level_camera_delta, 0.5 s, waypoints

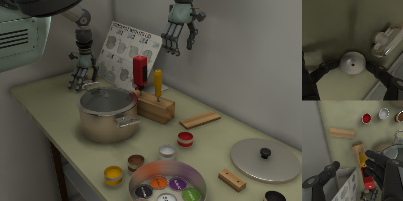R 102 300 936, 0 100 0, -77 0 -63, 58, tips 0 -39 145, 23 37 146, 0 37 146, -23 37 146. L -301 580 1269, -1 100 2, 49 -1 87, 57, tips 0 38 135, 23 -102 129, 0 -37 137, -23 -102 129. Base. Camera 588, 0 47 88, 100 0 0

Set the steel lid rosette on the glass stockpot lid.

R500500500t500500500i500500500m500500500r500500500 L498506501500500500487t500496495i500501501m500507493r500500500 B500500500
